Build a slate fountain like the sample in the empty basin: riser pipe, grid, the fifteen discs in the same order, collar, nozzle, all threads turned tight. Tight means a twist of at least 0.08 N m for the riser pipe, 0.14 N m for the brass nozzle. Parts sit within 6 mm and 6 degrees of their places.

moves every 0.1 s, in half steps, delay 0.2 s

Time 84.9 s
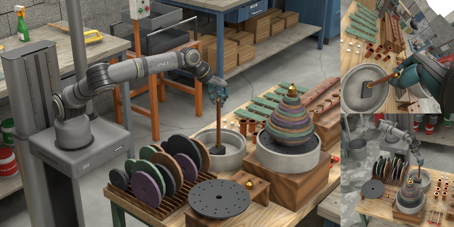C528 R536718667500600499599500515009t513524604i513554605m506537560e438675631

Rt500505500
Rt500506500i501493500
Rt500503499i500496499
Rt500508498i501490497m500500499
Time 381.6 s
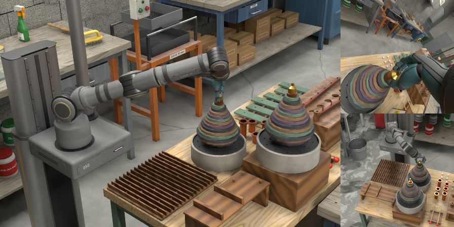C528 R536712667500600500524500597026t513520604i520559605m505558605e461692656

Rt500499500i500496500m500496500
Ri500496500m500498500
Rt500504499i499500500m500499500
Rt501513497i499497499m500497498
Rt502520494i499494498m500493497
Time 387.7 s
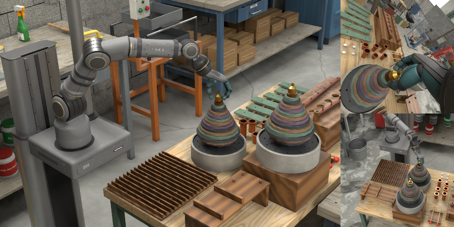C528 R536712667498600499599502513033t512516604i520562605m506562605e434661647

R501498492504388500500
R500500496504400500500
R500502498502416500500
R498502500500438500500
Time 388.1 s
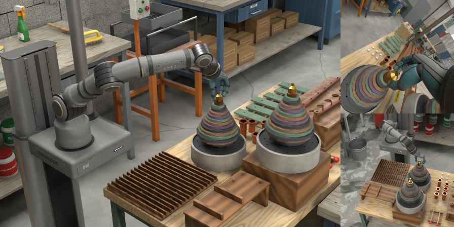C528 R536711667500600499563501578033t512516604i520562605m506562605e446677636

R494504501500462500500e563556609
hold
hold
hold
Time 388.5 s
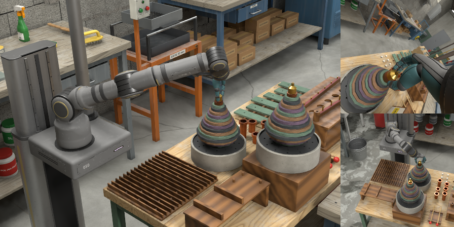C528 R537712667500600500526500597033t512516604i520562605m506562605e459690650

hold
hold
R498498498500500500500t500503500i500499500m500499500
Rt500506500i500496500m500495500
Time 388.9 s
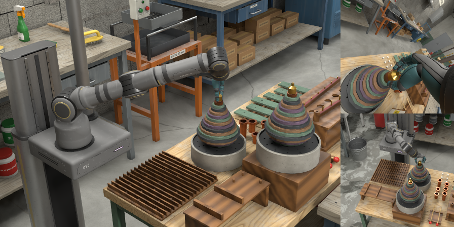C528 R536712667500600500524500597033t512516604i520562605m506562605e461692655

hold
Rt500505500i500496500m500495500
Rt500504500i500496500m500495500
Rt500504500i500496500m500498500
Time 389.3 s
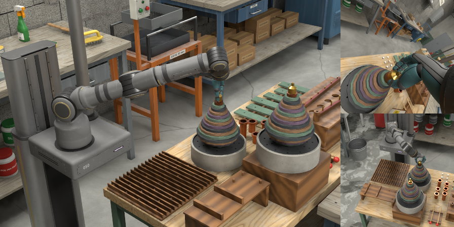C528 R536712667500600500524500597026t512520604i520559605m506559605e461692655

Rt500499500i500496500m500501500
Rt500502499i499500500m500498499
Rt501510497i499497499m500494498
Rt502516495i499495498m499492497
Rt502514496i499494498
R502496498500508500500e484482462
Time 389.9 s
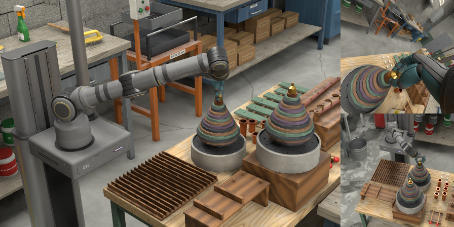C528 R536712667500600500524500597020t513523604i520555605m506556605e461692655

R500496498500516500500m500493498
R496496498500524500500t500515496i499494499m500493498
R496498498500528500500t500517495i499492498m500493498
R496498500500528500500t500519494m500491497
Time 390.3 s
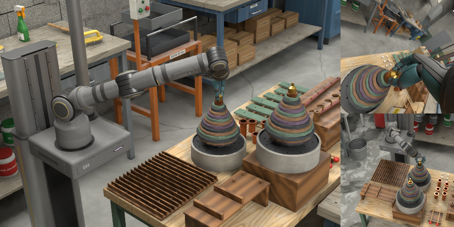C528 R536712667500600500529500596019t514524604i520555605m505555605e459690650

R498498500500528498500
R498498500500528498500
R498498498500528500500
R498498498500534500500
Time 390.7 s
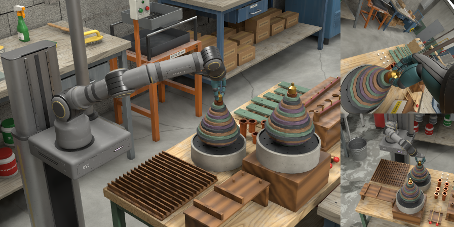C528 R536712667500600499545501589018t512525604i520555605m505555605e452683640

R498498498500562500500
R498498500500592500500
R498498500500614500500e427410529
R498500500500622500500
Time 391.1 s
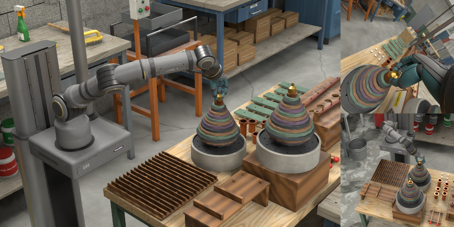C528 R536712667500600499568501573018t512525604i520555605m505555605e445678636

R498500498500624500500
R500500498500624500500
R500498498500624498500
R500498498500626498500t503518494i498491497
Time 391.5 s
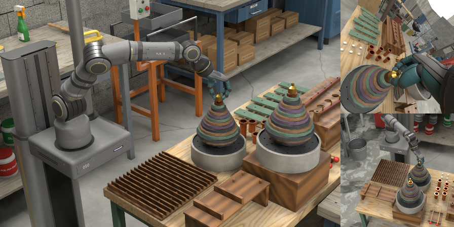C528 R536712667499600500599501510017t511525604i520555605m505555605e434663645

R500498496498626498500
R500498496498626500500
R500498496498626500500
R498498498498622500500
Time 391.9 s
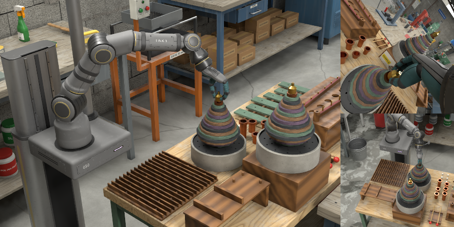C528 R536712667499600501579501439018t512525604i520555605m505555605e436660659

R498498498498602500500
R498500498498578500500
R498498498500560500500
R496500498500542500500e559618550
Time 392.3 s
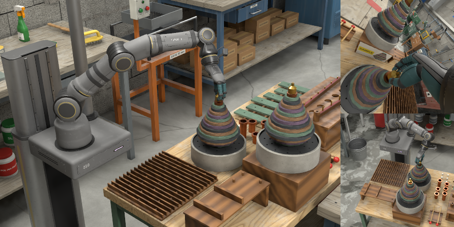C528 R536712667500600500523500403018t512524604i520554605m505555605e451672670

R496500498500524500500e538594538
R494500497
hold
hold
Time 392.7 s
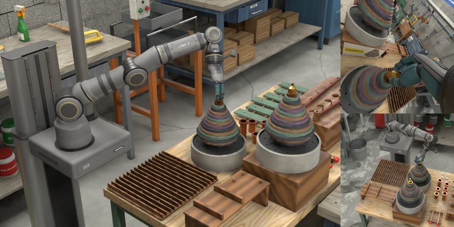C528 R536712667500600500500500400018t512524604i520554605m505555605e460690678

hold
R500498496502488500500t501512496i499495498m500494498e481446474
R498498498502478500500t500503500i500499500m500499500
R496498498502470500500t500499500i500501500m500501500
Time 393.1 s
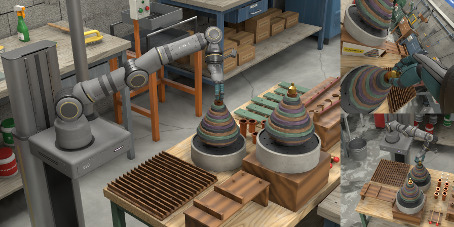C528 R536712667500600500499500400018t513524604i520554605m505555605e461692679

R496500498500468500500t500499500i500502500m500502500
R498500498500466500500t499499500i500502500m500502500
R498500498500466500500t499498500i500503500m500503500
R498498498502466500500t499494500i500505501m500505500
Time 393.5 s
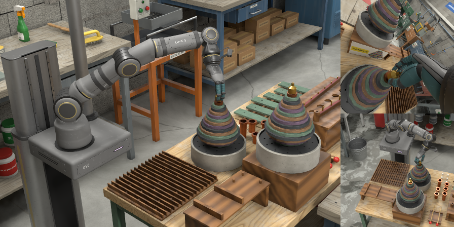C528 R536712667500600500517500401022t513522605i520556605m505556605e455678672

R498498498502462500500i500504500
R500498498502434500500t500496500i500503500
R500498498500402500500
R498498498500380500500t501500500
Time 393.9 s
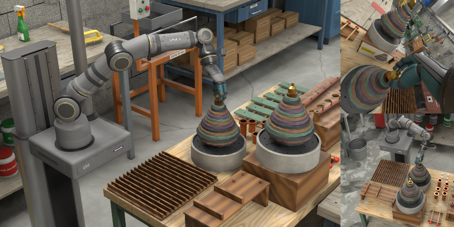C528 R536712667499600500538500408031t512517605i520561605m505561605e449671668

R498498500500370500500
R498498500502368500500
R500498498502368498500
R502498496502368498500
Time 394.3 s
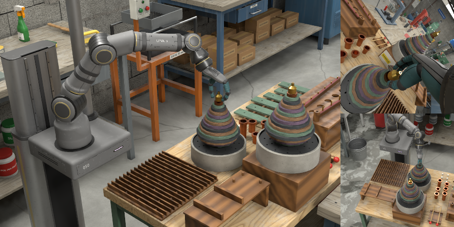C528 R536712667498600499589501455033t513516605i520561605m505562605e437660660

R503496494502368498500e523554394
R503494494502368498500
R503494492504370498500
R503496494504380498500
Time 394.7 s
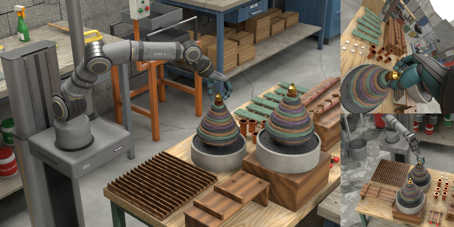C528 R536713667498600498595502533033t513516605i520562605m505562605e435663646

R500498496504394500500
R500500498502408500500
R498502498502426500500
R496504500500450500500e577572613
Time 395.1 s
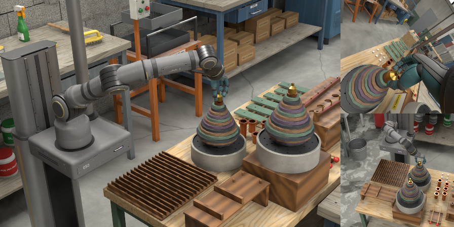C528 R537711667500600499551501586033t513516605i520562605m505562605e448679638

R494504499e547548589
Re521522550
hold
hold
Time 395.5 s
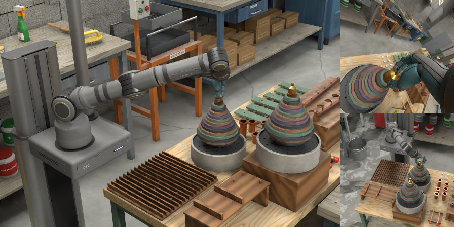C528 R537712667500600500524500597033t513516605i520562605m505562605e461691654

hold
R498498500500500500500
hold
hold
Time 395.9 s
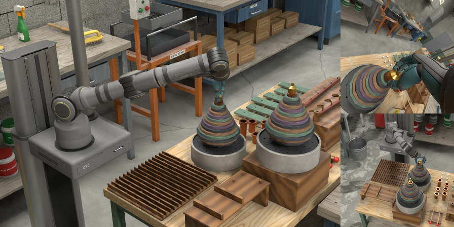C528 R537712667500600499525501597033t513516605i520562605m505562605e461692656

Rt500503500i500499500m501498500
Rt500506500i500496500m501495500
hold
Rt500505500i500496500m500495500
Rt500505500i500496500m500495500
Rt500500499i500496500m500495500
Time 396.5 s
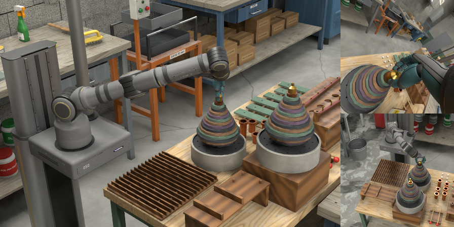C528 R537712667500600499524501597024t513521605i520558605m506557605e461692656

Ri500496501m500495500
Rt500504499i499500500m500498499
Rt501513497i499497499m499496498
Rt502521494i499494497m499493496
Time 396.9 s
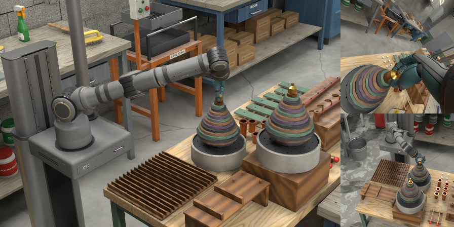C528 R537712667500600499524500597021t513521604i521555606m506553606e461692656

Rt502523493i499491497m499491496e497496488
R500496498500508500500t502521493e479484446
R498496498500520500500m500491496e463470412
R496498500500528500500
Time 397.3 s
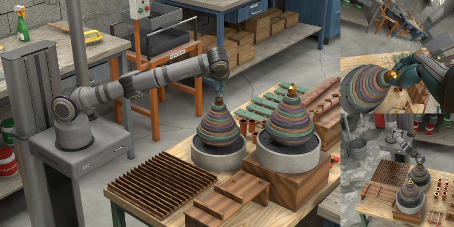C528 R537712667500600499525501597017t512524604i520555605m505553605e461692655

R496498500500532500500
R496498500500532500500
R498498500500532500500
R498498500502532498500
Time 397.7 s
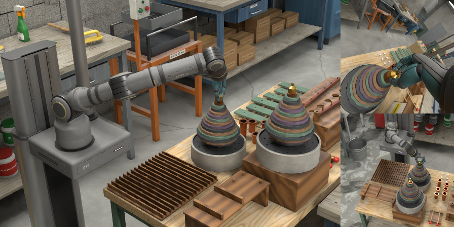C528 R537712667500600499540501592017t512524604i521555605m505553605e455687641

R498498500502540498500
R498496500500566498500
R498496500500594500500
R496498500500614500500
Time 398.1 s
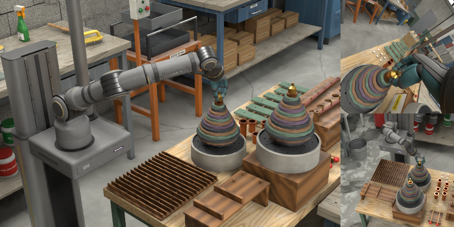C528 R537712667500600499559500580017t512524604i521554605m505553605e448683635

R496498500502622500500
R498500500500624498500t504520493
R498498500500624498500
R498496500500626498500
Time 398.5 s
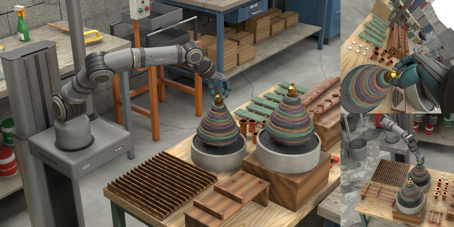C528 R536712667499600499597501526017t511525604i521554605m505554605e437668638

R498496500500626498500
R500496500498626498500
R500496500498626498500
R500496498498626500500
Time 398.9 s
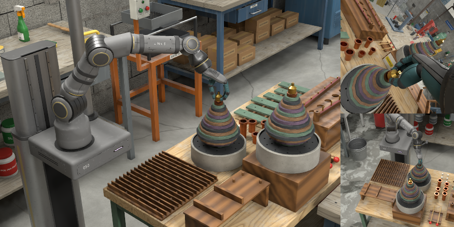C528 R536712667499600501588501453017t512525604i521555605m505554605e435660655

R500496498498620500500
R500498498498596500500
R498498498498570500500
R498496498498552500500t506521493
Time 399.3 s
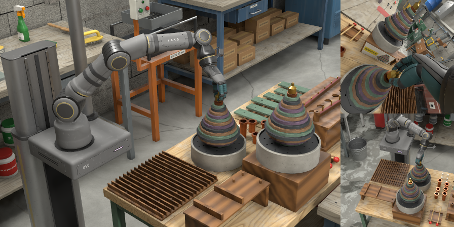C528 R536712667500600501528501404017t511524604i520554605m505553605e451673668

R500496498498542502500
R496498498498530502500e548618559
hold
R494498497500506500500
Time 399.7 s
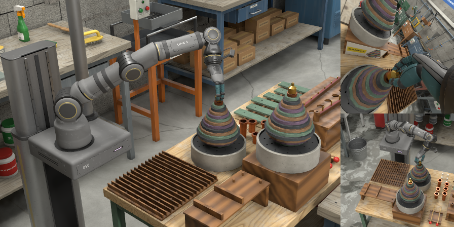C528 R536712667500600500503500400017t511524604i520554605m505553605e458684675

R494498497
hold
hold
hold
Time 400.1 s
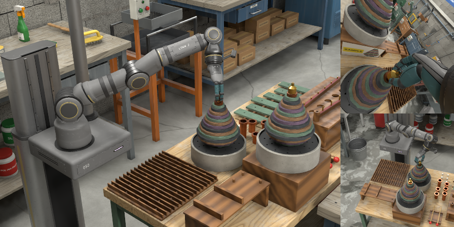C528 R536712667500600500499500400017t512524604i520554605m505553605e461694680

hold
R502496496500492500500t503511497i499495498m500496498e481440468
R498498498500482500500t499500500i500499500m500499500e467400448
R496498498500474500500t500499500i500501500m500501500
R494498497500472500500t501499500i500502500m500502500
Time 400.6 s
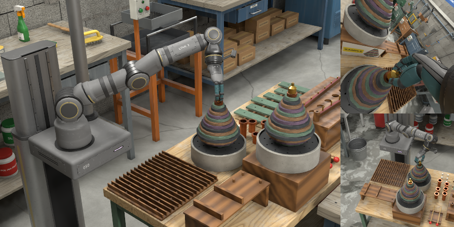C528 R536712667500600500499500400017t512524604i520554605m505553605e461692679

R496500500502472502500t501499500i500503500m500503500
R496498500502472502500t500499500i500503500m500503500
R498500498500474500500t500494499i500507500m500507500
R498500498500474500500t500495499i500505500
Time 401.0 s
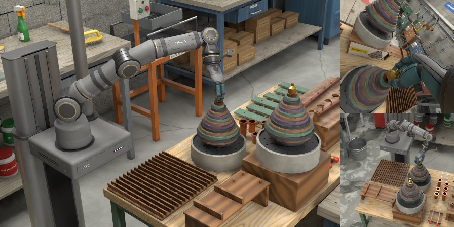C528 R536712667500600500515500401022t512521605i520556605m505555605e454677671

R498500500500474500500t500497500
R498498498502462500500
R500498498500430500500
R500498496500398500500
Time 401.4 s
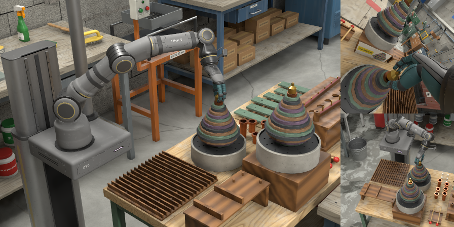C528 R536712667500600500531500405033t512516604i520562605m505562605e450672667

R498498498500376500500
R498498500500370500500
R498498500500368500500
R500498498502368500500
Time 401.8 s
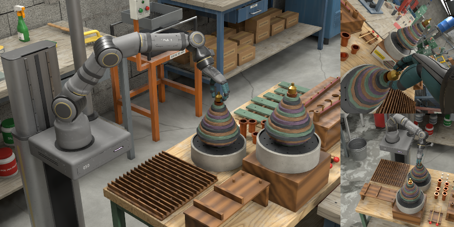C528 R536712667499600500574500433033t512516605i520562605m505562605e439662660

R502496496502368498500
R503494494502368498500e529566390
R503492494502368498500
R503494492504370498500
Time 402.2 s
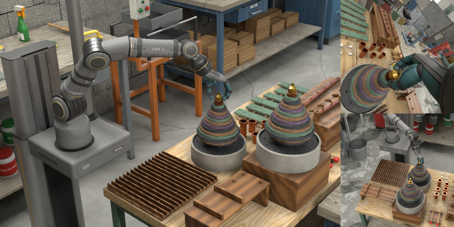C528 R536713667498600499600502507033t512516605i520562605m505562605e434662647

R503496494504382500500
R502500496504394500500
R500502498502410500500
R500502498500432500500
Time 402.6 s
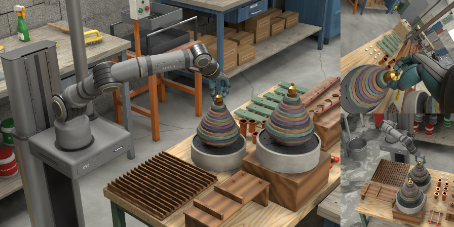C528 R537712667500600499567501574033t512516605i520562605m505562605e445678635

R496504500500456500500e566558615
R492502501500478500500e541534587
Re519516546
hold
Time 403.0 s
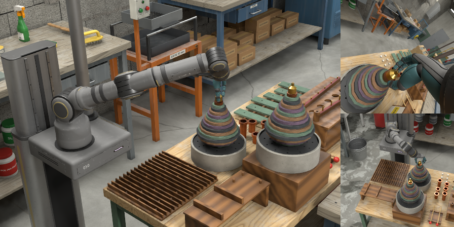C528 R537712666500600500528500596033t512516605i520562605m505562605e459690650

hold
hold
hold
hold
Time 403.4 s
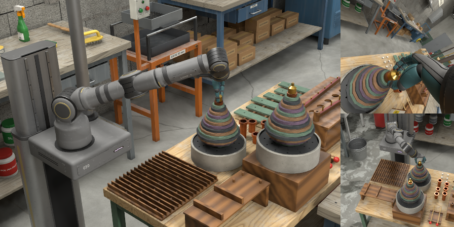C528 R536712667500600500524500597033t512516605i520562605m505562605e461693656

Rt500503500m500499500e499498488
Rt500507500i500496500m500495500
hold
Rt500506500i500496500m500495500
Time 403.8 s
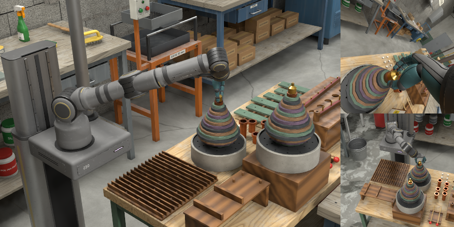C528 R536712667500600500524500597032t512518605i520562605m505562605e461692656

Rt500502500i500496500m500495500
Rt500499500i500496500m500495500
Ri500496500m500499500
Ri500496500m500501499
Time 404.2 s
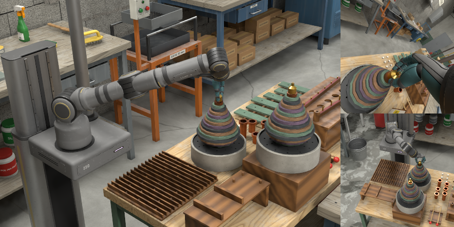C528 R536712667500600500524500597022t512522605i520557605m505556605e461692655

hold
Rt501508498i499498499m500496499
Rt501514496i498496498m500493498
Rt501511498m500494499
Rt501510498i499495499
R500498496500508500500t501512497i499494499m500493498e487488454
R500498498500518500500t501514496i499493498e466478416
R498498498500528500500m499492497
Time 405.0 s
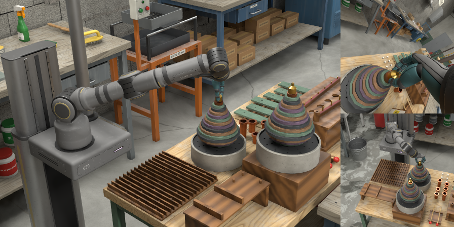C528 R536712667500600500524500597019t513523605i520555605m506555605e461692655

R496500498500532500500t500516495i499492498
R498498498500532500500t500518494i499491497m499490496
R498498498502532500500t500519493
R498498498502534500500
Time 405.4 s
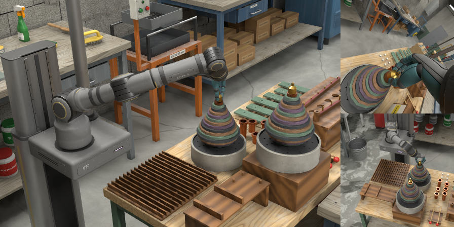C528 R536712667500600499537500593018t513523604i520554605m505554605e455688641

R498498498500540500500
R498498498500568500500t501519494e445454466
R498498498500596500500t501516495i499493498m500491496
R498498498500616498500t501514496i499494499m500492497
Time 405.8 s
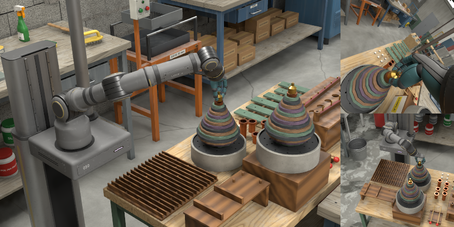C528 R536712667500600500555500583018t512524604i520554605m505554605e449684635

R498500498500622498500t501516495i499493498m500491496
R498500500502624500500t501518494m499490496
R498500498502624500500t501516495m499491497e478436594
R498498498502626500500t502518494i498493498m499490496
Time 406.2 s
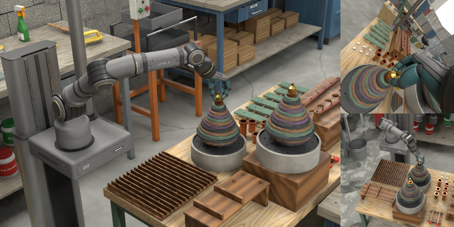C528 R536712667500600499596501526018t512523604i521553605m506554605e435666640

R498498498500626498500t502519494
R498498498498626498500m500489496
R498498498498626500500
R498498498498626500500
